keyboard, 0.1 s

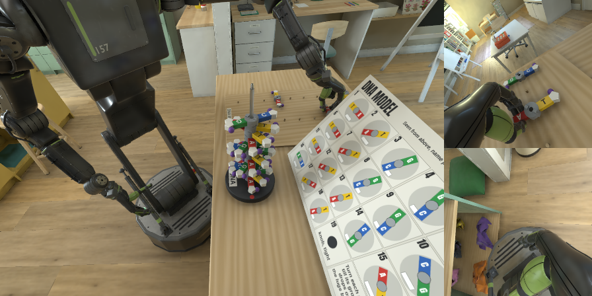R -376 762 460, 70 48 53, -4 77 -64, 96, tips 15 -12 123, 21 106 124, 4 106 125, -13 107 122, -28 104 102. L 364 475 642, 1 100 -8, -100 0 -8, 11, tips 15 -35 123, 23 -60 125, 6 -60 125, -10 -40 61, -21 -39 55. Base. Camera 1307, -6 71 70, 100 8 0

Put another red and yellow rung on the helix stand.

L> a3 r17 s3 x11 ring 0 0 -2 little -1 -1 -1
